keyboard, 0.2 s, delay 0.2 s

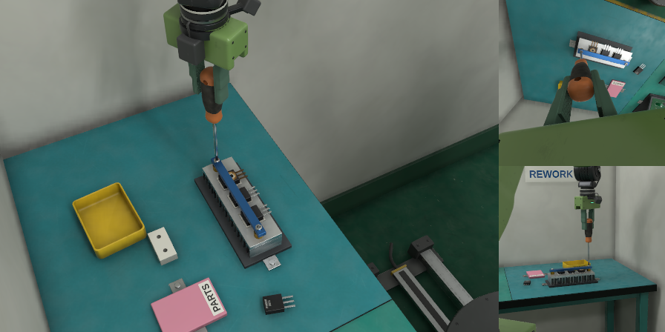R -64 546 607, -1 100 0, 83 1 -55, 31. Base. Camera 769, -1 76 65, 100 1 0

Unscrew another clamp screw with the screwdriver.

> d1 r1 w1 q18 x31
